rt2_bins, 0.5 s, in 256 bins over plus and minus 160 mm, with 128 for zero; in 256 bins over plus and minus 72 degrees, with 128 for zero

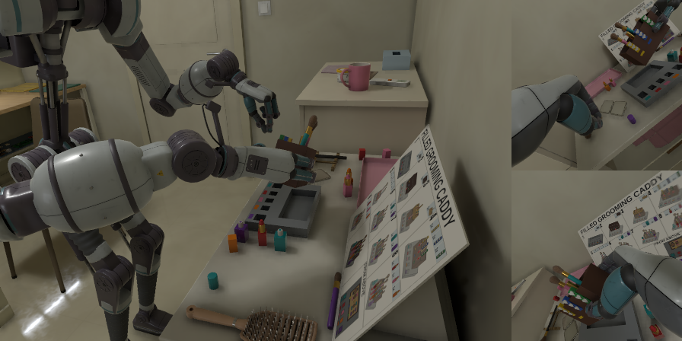R 687 -86 192, 11 90 -42, 98 -18 -13, 64, tips 21 16 153, 30 100 155, 6 100 154. L 533 249 153, 22 -4 -97, -96 17 -23, 0, tips 21 -49 153, 25 -66 155, 9 -54 86. Base. Camera 864 -794 528, -31 84 -44, 95 31 -7

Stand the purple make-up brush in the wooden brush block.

0 129 166 100 125 113 135 150 128 128 128 128 128 128 128 128 128 128 128 128 128 128 128 255 128 128 128 128 128 128 128 128 128 128 128 128
